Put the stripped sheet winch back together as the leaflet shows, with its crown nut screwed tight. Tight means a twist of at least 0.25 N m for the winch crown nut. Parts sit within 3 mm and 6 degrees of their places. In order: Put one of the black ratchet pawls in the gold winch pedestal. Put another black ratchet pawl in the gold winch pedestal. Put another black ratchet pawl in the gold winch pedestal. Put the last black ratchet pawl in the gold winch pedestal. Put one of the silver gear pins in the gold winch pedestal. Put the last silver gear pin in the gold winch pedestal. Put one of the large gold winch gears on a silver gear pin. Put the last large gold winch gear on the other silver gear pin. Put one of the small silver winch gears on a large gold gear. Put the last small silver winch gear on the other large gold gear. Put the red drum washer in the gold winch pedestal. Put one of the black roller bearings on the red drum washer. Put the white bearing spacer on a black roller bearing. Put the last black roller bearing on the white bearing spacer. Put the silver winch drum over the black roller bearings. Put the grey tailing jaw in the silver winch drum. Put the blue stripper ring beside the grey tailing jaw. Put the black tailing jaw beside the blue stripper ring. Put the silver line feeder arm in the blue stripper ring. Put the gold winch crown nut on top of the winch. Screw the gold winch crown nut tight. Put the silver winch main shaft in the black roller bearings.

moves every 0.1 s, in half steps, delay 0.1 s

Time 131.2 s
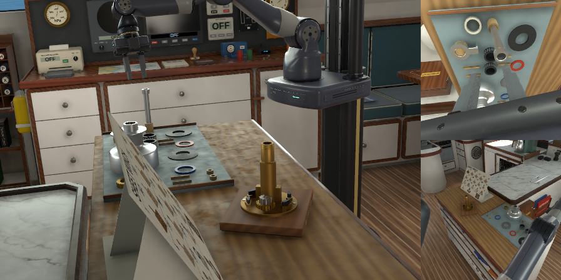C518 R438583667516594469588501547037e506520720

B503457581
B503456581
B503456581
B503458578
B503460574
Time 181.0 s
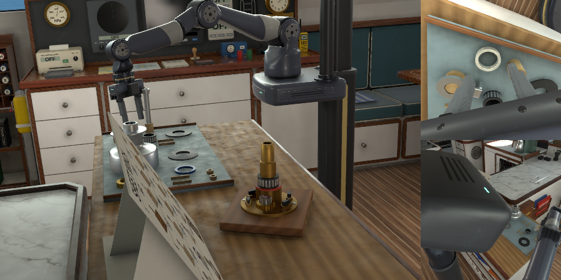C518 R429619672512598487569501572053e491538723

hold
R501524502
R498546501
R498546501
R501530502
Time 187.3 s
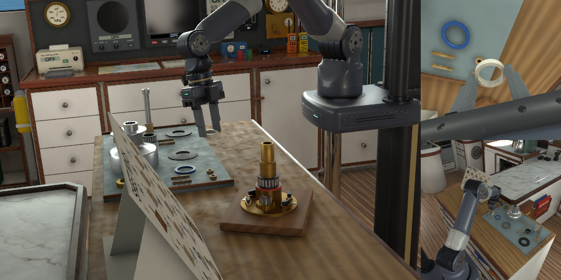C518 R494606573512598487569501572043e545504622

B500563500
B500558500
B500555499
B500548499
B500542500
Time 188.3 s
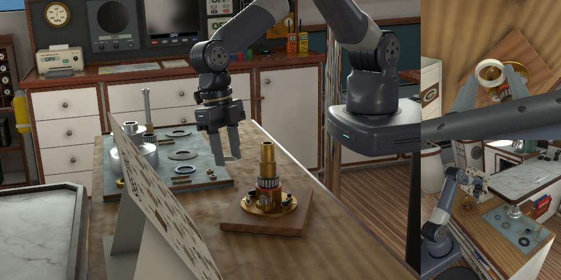C518 R502606525512598488569501572043e553504577

hold
hold
hold
hold
hold
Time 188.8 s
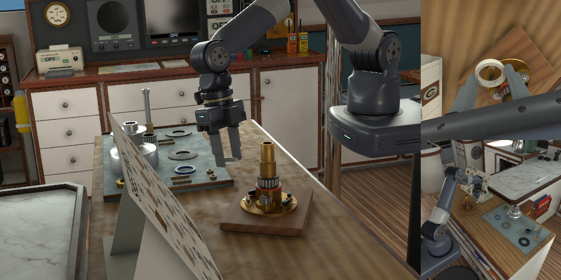C518 R502606525512598487569501572043e553504577

hold
R505460502500494500500
R511422499500486500500
R531400485500470500500
R554406473500454500500
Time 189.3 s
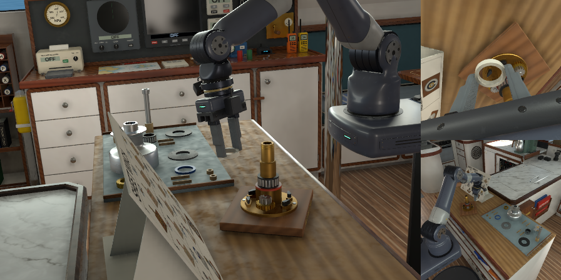C518 R504595524513598488564501577043e558499578

R576432461500450500500
R585466456502454499500
R567508464502468499500
R536536483499484498500
R516530496
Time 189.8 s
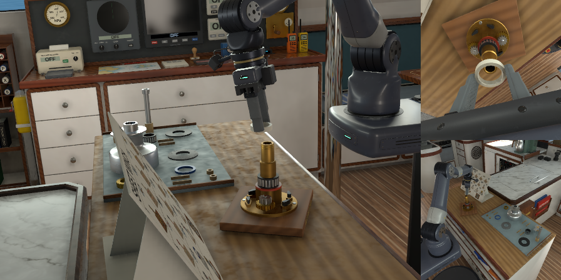C518 R522586514516599495530500595043e567496574

hold
hold
hold
R501504502
R501508502
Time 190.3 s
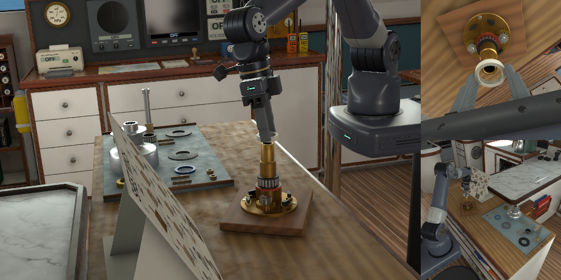C518 R523589513517598495529500596043e566496573

R501512502
R501514502
R501522502
R501530502
R501534502
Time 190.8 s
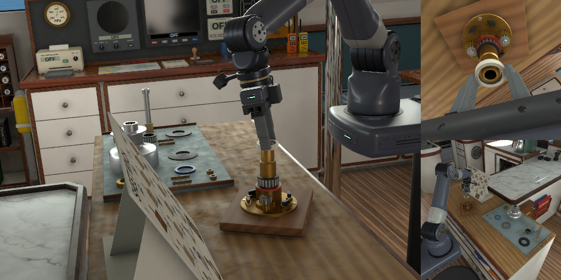C518 R523595513517598495529500596043e565498572

R501532502
R502526504
R502518504
R501520502
R501526502
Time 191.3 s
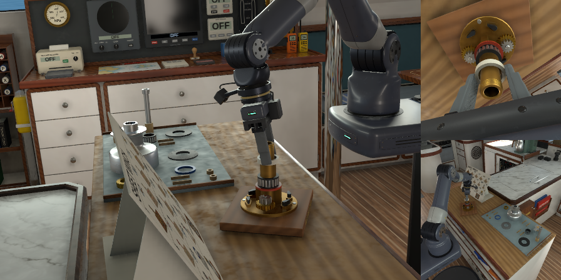C518 R523602513517598495529500596043e563501570

R501528502
R501526502
R501518502
R501510502
hold
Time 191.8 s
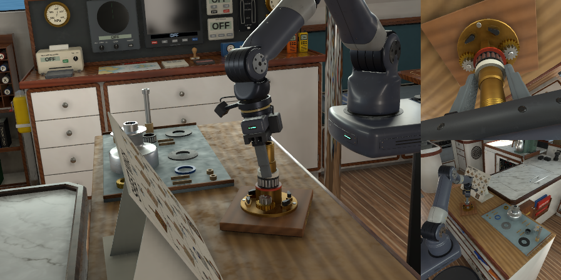C518 R523608513517598495529500596043e562503568

hold
R502500504500500500512
hold
hold
hold
hold
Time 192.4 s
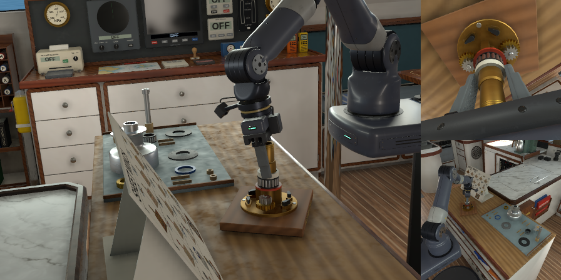C518 R523608513517598494529500596043e561503568

hold
hold
R501498502
hold
hold
R501462502
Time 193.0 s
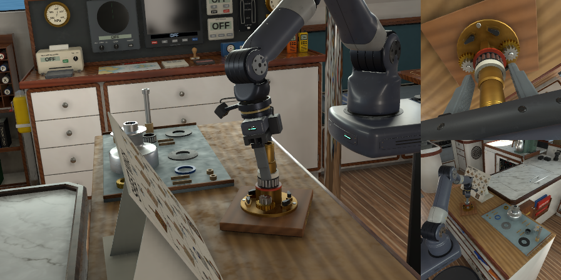C518 R523608513517598495529500596055e561504568

R500424504501500502500
R495396512499502503500
R492386518499504503500
R483386532502506504500
R475390546503510505500
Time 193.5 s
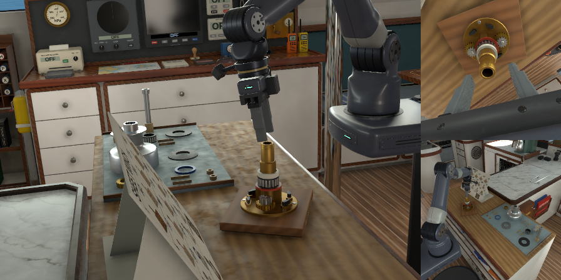C518 R521582517514599495531501595055e568493577

R464404563503510505500
R455418577503510505500
R449440590504512507500
R443458600504512507500
R441476605504512507500
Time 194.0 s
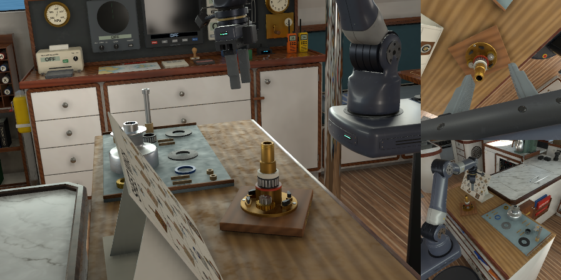C518 R508562539508600496541500591055e570485590

R439492606504512507500
R439504606504510507500
R439514609504510507500
R439522606504512507500
R440528603504512507503
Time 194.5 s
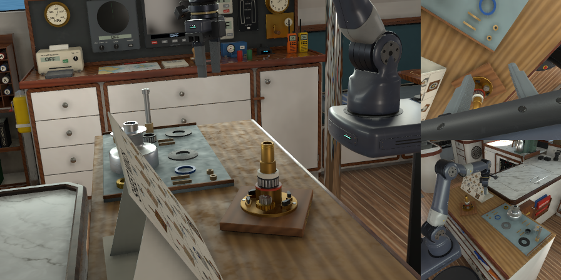C518 R489565570501600499552501585055e566485600

R441534605506512506500
R443538604506512506500
R443540600504512507500
R443542597504510507500
R444548599506512506500
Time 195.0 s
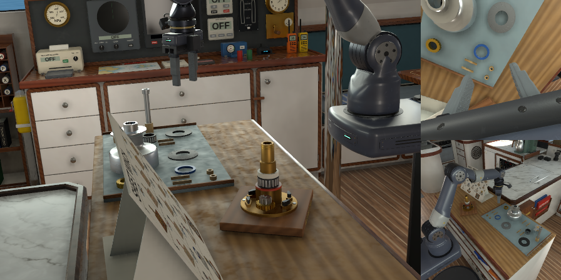C518 R474575596496600502560501580058e555490609

R445550596506512506500
R445552596507510508500
R449554594507510508500
R448558592504512507500
R448560592506512506500
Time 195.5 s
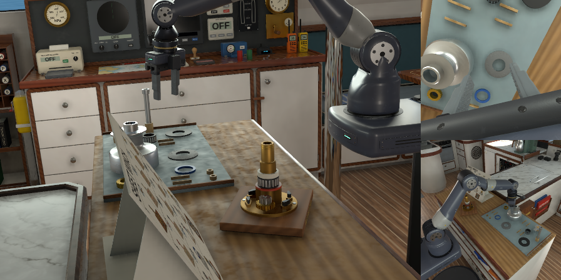C518 R457592624491599508570500572058e543500618

R448564592506512506500
R450564589506510506500
R451566586505508504500
R455568577502504504500
R467568557502502504500
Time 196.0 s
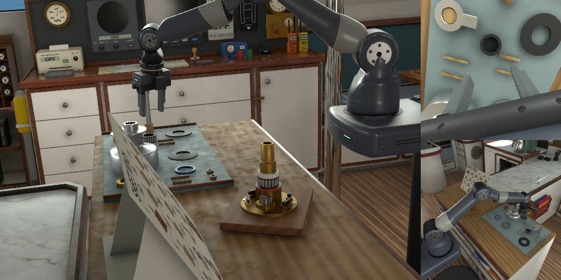C518 R444611648489599512575500567058e530520629

R480556534
R490534515
R498510505
hold
hold
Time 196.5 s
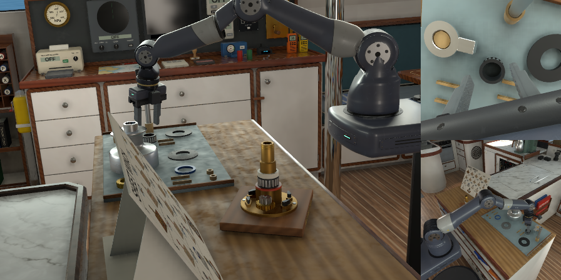C518 R442617651488598513575500567058e527527632

hold
hold
R503498496
hold
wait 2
R502522499
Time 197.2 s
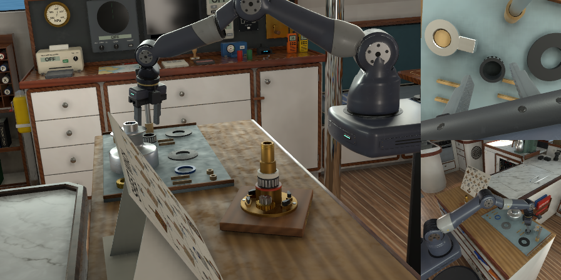C518 R442617650488598513575500567058e527526631

R504542498
R504542498
R503526501
R503514501
hold
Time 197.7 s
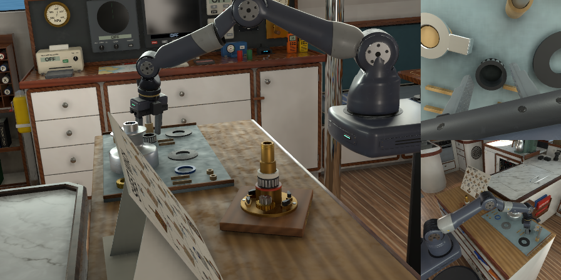C518 R442626650488598513575500566058e525531632

hold
R502498499500500500493
hold
hold
R501498502500500500493
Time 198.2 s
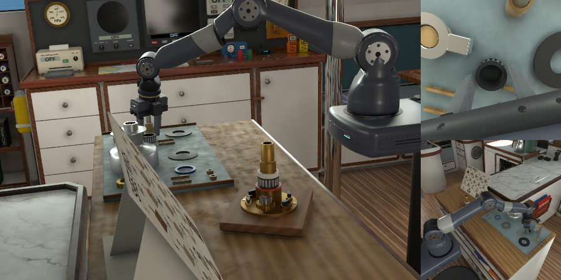C518 R442626650488598513575500566051e525531631

hold
R503498501500500500493
hold
hold
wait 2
R508464489
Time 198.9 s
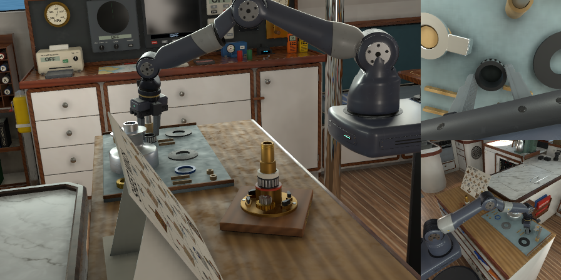C518 R442626650488598513575500566045e525531631

R517430473500498500500
R533420443500492500500
R551432418500486500500
R558438402500480500500
R563446398499474498500
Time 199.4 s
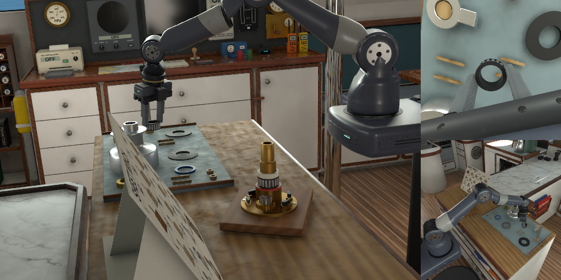C518 R450609636486598512569500572045e535510622

R563456398499472498500
R562460396500472500500
R563462395499472498500
R565464394499472498500
R566466391499472498500
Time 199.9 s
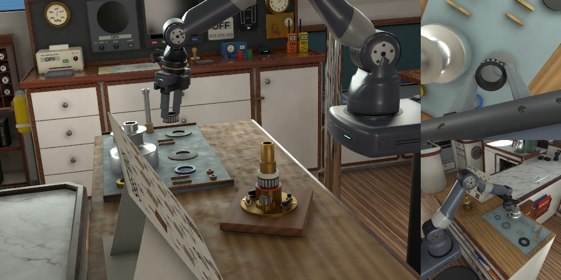C518 R467598607484598509548500588045e550494610

R564468392500472500500
R564468392500472500500
R564470392499472498500
R566472391497472499500
R565476394497472499500
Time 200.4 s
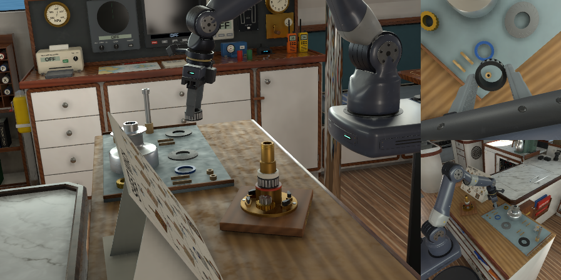C518 R485589576482598504523500597045e564486599

R564476392499472498500
R565478389500472500500
R566478391500472500500
R566480391499470498500
R565482389499472498500
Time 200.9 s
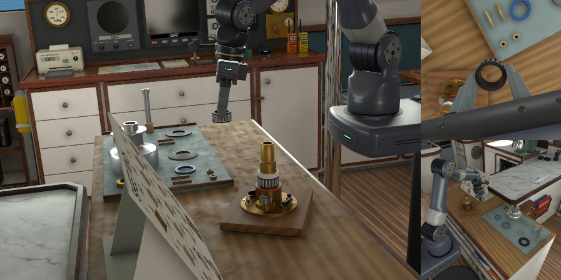C518 R503583546482598500496499600045e573484590

R566486391498474501500
R565490394498478501500
R560496401499484498500
R544514426
R527530458
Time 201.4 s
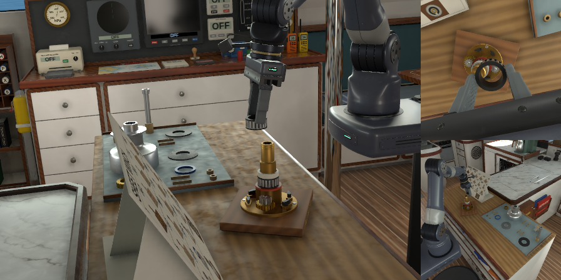C518 R520581517483598496476499597045e578487578

R513522482498498501500
hold
hold
hold
R501498502
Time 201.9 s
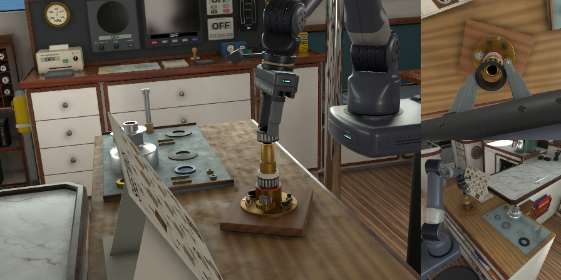C518 R523585513483598496475500597045e578488576

hold
hold
R500498504
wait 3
R499502503
R499508503
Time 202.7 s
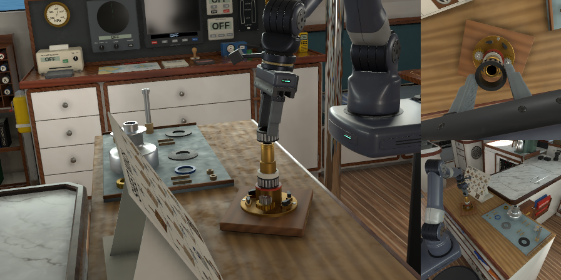C518 R522586513483598496475500597045e577488576

R501512502
R501516502
R501522502
R501530502
R502534504
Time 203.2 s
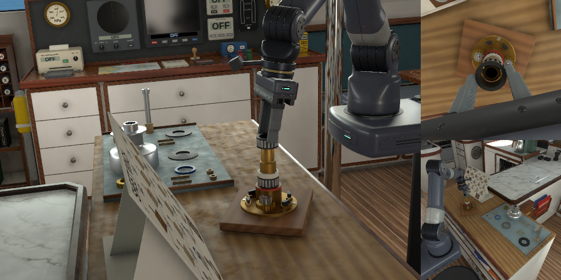C518 R522591513483598496475500597045e576490574

R502534504
R501526502
R501518502
R501522502
R501528502
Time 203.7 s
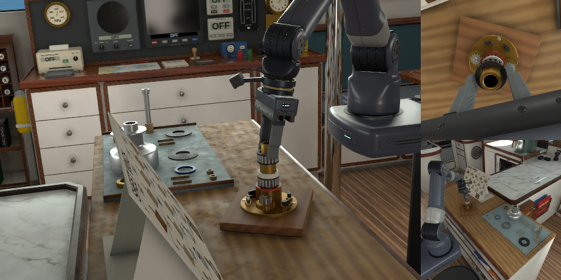C518 R522600513483598496475500597045e574493572

R501522502
R501510502
hold
R502500504
hold
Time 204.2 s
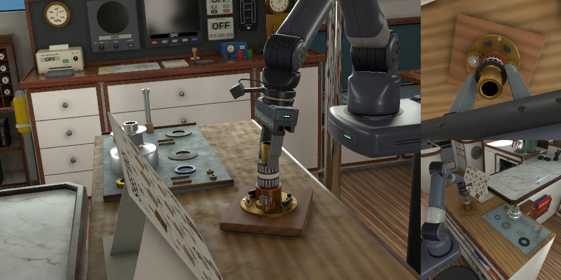C518 R522603513483598496475500597045e573494570

hold
R501500502500500500511
hold
hold
hold
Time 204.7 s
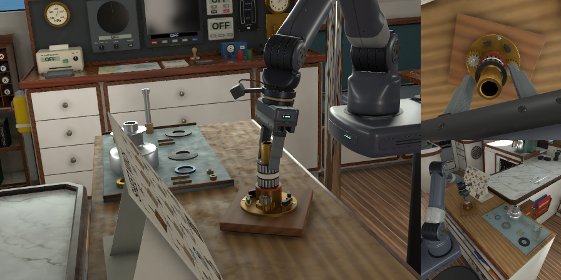C518 R522603513483598496475500597056e573494570

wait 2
R498460505
R495422507
R482398521500502500500
R466396537500506500500
R447408554500508500500
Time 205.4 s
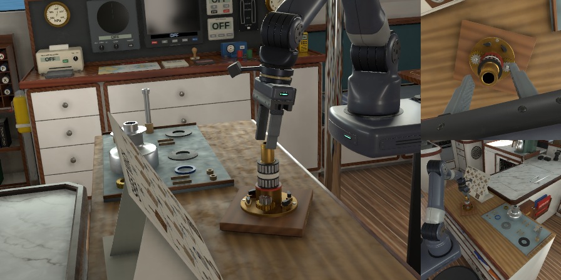C518 R519586516482598496477500597056e576487579

R432426567500510500500
R420448578500510500500
R416466584500510500497
R412480589500510500497
R412490589500510500500
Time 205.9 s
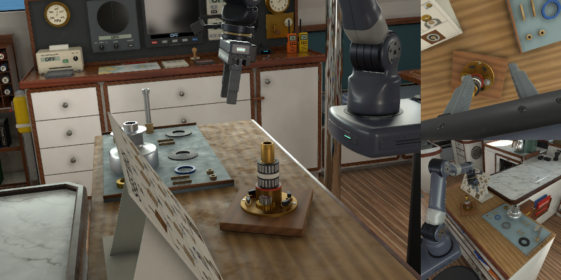C518 R499570536482598497486501599053e570486589

R410500590500510500500
R412506589501508502500
R410512590501510502500
R412516589501510502500
R414522585500510500500
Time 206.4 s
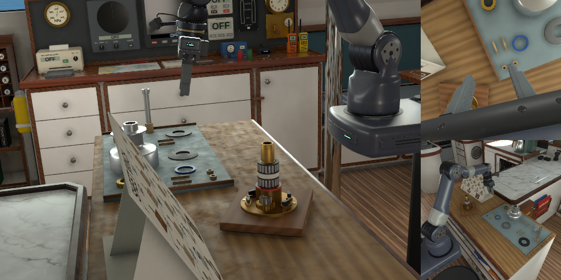C518 R473572561482598499495501600053e556492596

R414528585500510500500
R414532585501510502500
R417536586501508502500
R420540583501508502500
R423546576501506502500
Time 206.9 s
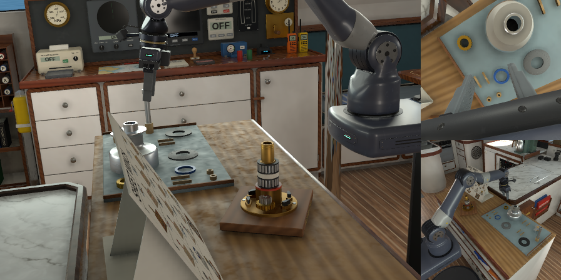C518 R449581584483598500503500600053e538507604

R443552558501504502500
R466552537
R486530517
hold
R502498499
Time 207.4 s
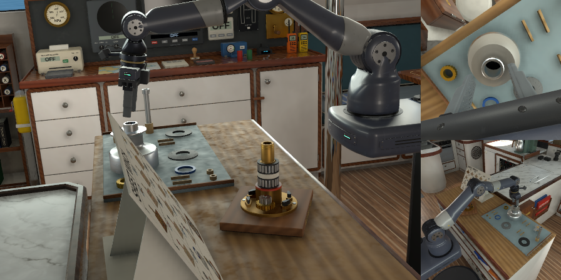C518 R438592595482598501506500600053e531518607

hold
R501502502
R499518503
R500534504
R500534504
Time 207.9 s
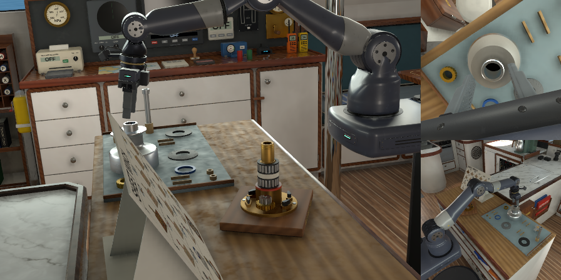C518 R437595595482598501506500600053e530520607

R501524502
R503520501
R503520501
R503512501
hold
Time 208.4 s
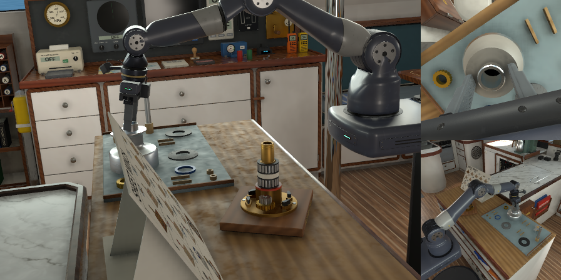C518 R437602596482598501506500600053e529521607

hold
R501498502498500501460
R501498502500500500460
R501498502500500500460
R502498499500500500460
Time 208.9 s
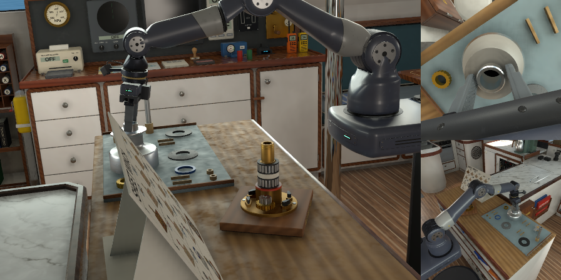C518 R437603596482598501506500600039e529521607

hold
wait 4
R505470497
R513444491
R536428469498496501500
R558430448498490501500
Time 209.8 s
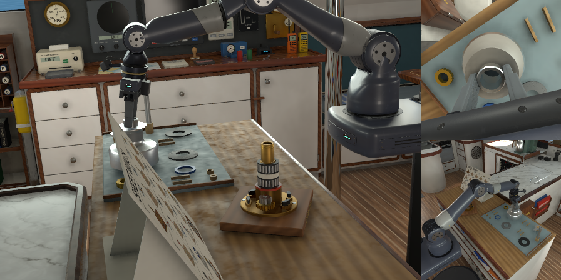C518 R439596594482598501506500600038e532515606

R569436435500484500500
R570446432500480500500
R570454432500476500500
R574454430500476500500
R575456432500476500500
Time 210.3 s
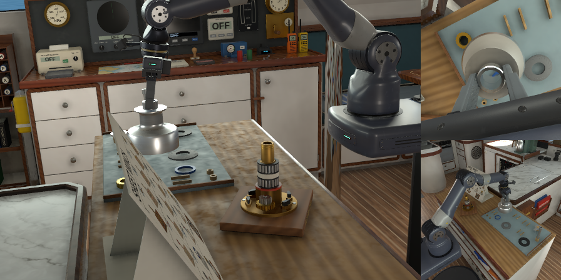C518 R460581573482598497486500599038e548498600

R575456432500476500500
R575460432500476500500
R574460430500476500500
R575460429500476500500
R575462429498476501500
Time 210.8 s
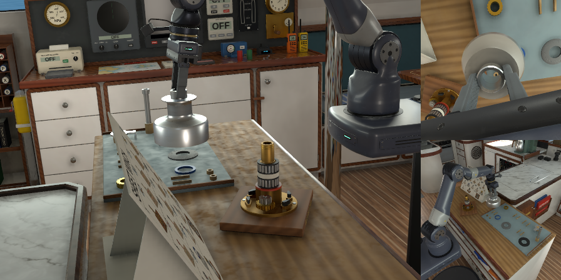C518 R480571554483598494463500593038e562488595

R576464431498476501500
R575464432500478500500
R575464429500476500500
R575466429500476500500
R576470431500476500500
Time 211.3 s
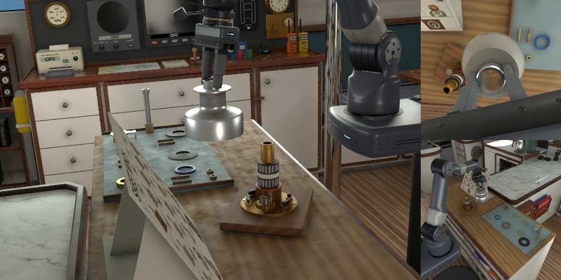C518 R499563535485598490445500583038e574483591

R576472431500478500500
R578474430498480501500
R573482433497486499500
R556504449499492498500
R534522470500496500500
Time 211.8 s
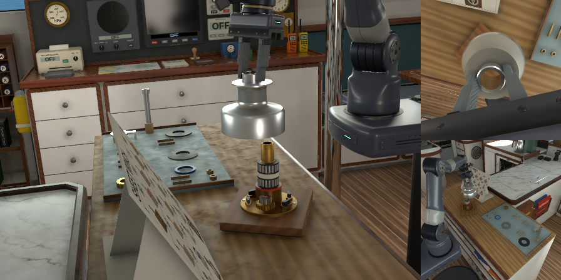C518 R519558516487598488431500573038e581483586

R517516489
R506502499
hold
hold
R502522504
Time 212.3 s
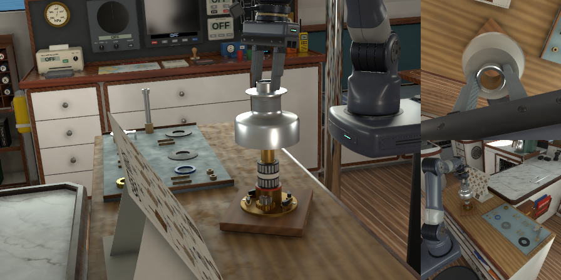C518 R522562513487598488430500572038e581483584

R502552504
R502564504
R501558502
R502562504
R502558504
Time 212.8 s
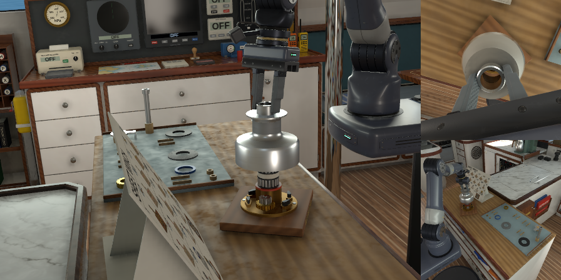C518 R522578513487598487431500572038e578486580

R502538504
R502518504
R503518505
R502526504
R501522502
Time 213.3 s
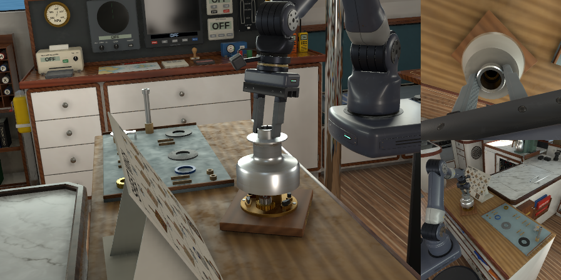C518 R522589513487598488431500572038e576489577

R501514502
R502514504
R502518504
R502518504
R504518503
